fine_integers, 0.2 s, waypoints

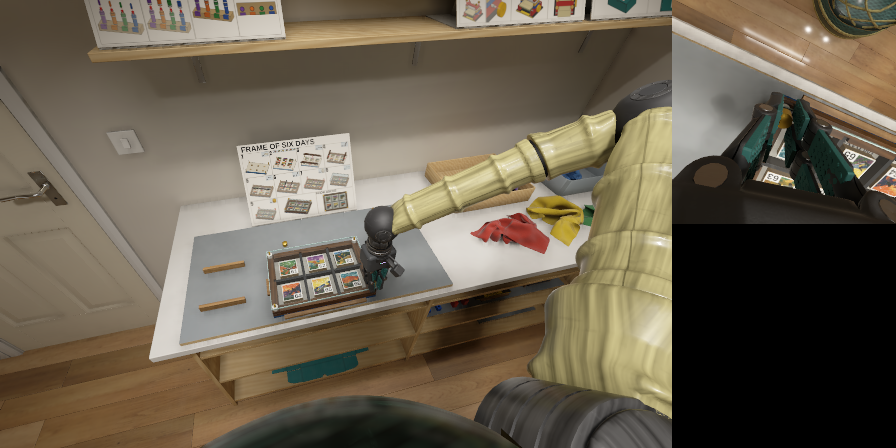R 536 -335 937, 0 0 -100, 5 100 0, 14. Base. Head -24 44. Camera 125 -34 1651, 66 -29 -70, -41 -91 0
53572,-33548,93701,841,31370,47,1365,0,0,0,-4180,7712

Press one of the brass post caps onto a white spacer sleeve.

53629,-33516,93063,841,31371,57,49,-1,0,1,-4157,7712
